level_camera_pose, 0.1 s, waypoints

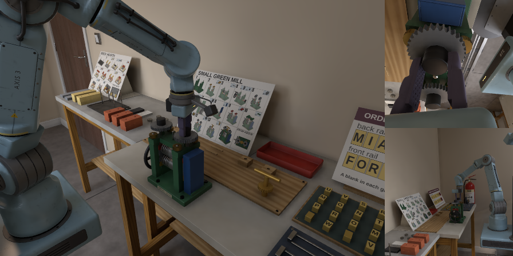R -29 302 626, 0 100 2, -41 2 -91, 29. Base. Camera 1369, 0 42 91, 100 1 0
R493576406500600502459502409029 B500500500

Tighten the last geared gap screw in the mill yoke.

R493576407500600502461502408024 B500501500
